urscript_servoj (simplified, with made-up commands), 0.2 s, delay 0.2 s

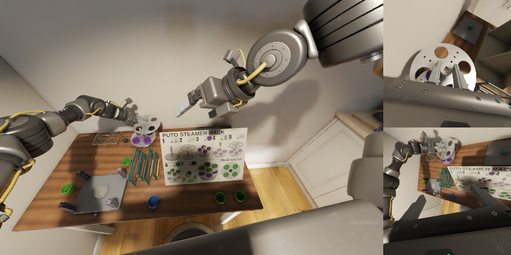R joints 123 34 -76 144 -68 6 22, 394 -78 1301, 39 50 -77, 27 -87 -42, 110. L joints 82 26 -101 52 -36 37 -125, 713 156 1003, 17 -72 -67, -97 -24 0, 27. Torso joints 840. Base. Camera 129 -14 1536, 67 -12 -73, -18 -98 0
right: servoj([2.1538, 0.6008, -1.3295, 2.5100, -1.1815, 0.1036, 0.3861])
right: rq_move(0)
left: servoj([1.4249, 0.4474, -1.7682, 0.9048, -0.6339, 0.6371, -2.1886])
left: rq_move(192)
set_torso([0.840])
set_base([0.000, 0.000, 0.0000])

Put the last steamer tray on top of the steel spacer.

right: servoj([2.1548, 0.6010, -1.3291, 2.5118, -1.1815, 0.1039, 0.3879])
left: servoj([1.4157, 0.4388, -1.8632, 0.7239, -0.6090, 0.8206, -2.2659])
left: rq_move(206)
